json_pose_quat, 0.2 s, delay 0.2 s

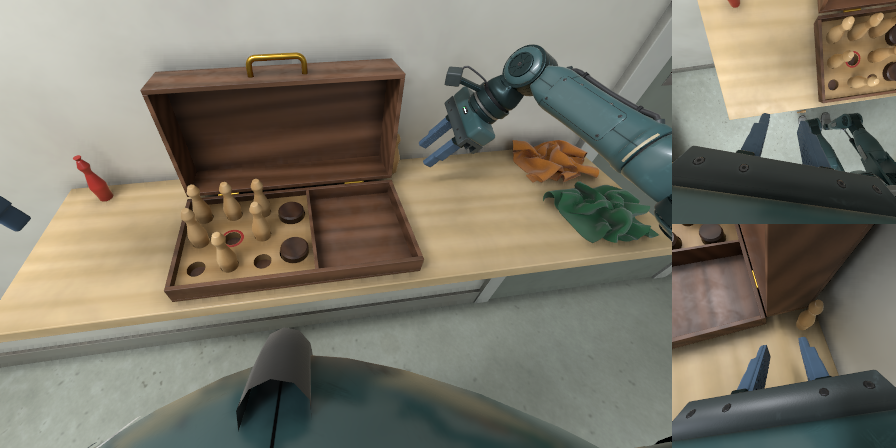R 611 -273 944, 23 52 -82, 97 -10 21, 41. L 402 339 1061, 16 -7 -98, -35 -94 1, 40. Base. Head -8 48. Camera 107 -11 1315, 66 -9 -74, -14 -99 0
{"right": {"position": [0.611, -0.273, 0.944], "rotation": [0.114, -0.688, -0.661, -0.277], "gripper": 0.041}, "left": {"position": [0.402, 0.339, 1.061], "rotation": [0.019, 0.980, -0.177, 0.085], "gripper": 0.040}, "base": [0.000, 0.000, 0.000], "head": [-0.139, 0.836]}

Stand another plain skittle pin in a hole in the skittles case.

{"right": {"position": [0.651, -0.275, 0.931], "rotation": [0.120, -0.686, -0.648, -0.309]}, "head": [-0.141, 0.835]}
